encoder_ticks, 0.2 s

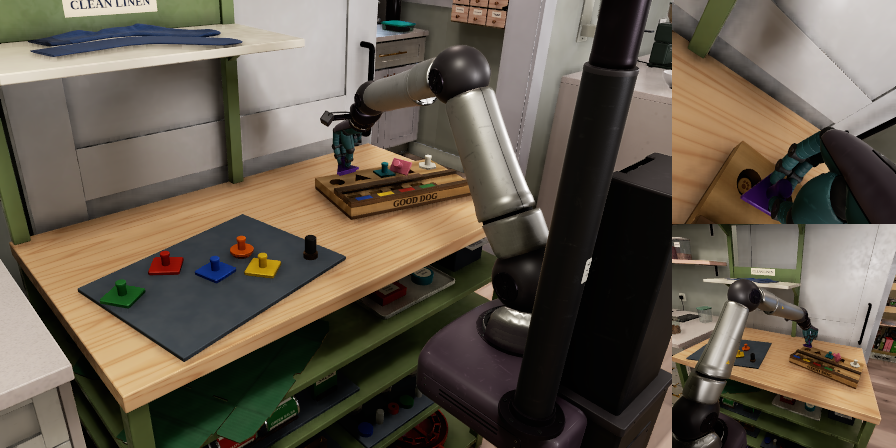R joints 9 37 -10 74 3 27 -3, 706 -181 102, 7 -12 -99, 96 -26 10, 8, tips 15 35 124, 24 59 125, 6 58 125, -10 43 56, -22 42 51. Torso joints 600. Base. Camera -322 758 625, 67 -59 -45, -66 -75 2
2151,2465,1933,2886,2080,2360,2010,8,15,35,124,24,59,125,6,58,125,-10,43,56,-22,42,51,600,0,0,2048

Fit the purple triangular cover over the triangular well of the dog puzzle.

2243,2510,1979,2828,2104,2364,1929,0,15,46,120,23,55,124,6,53,123,-11,43,56,-22,42,51,600,0,0,2048
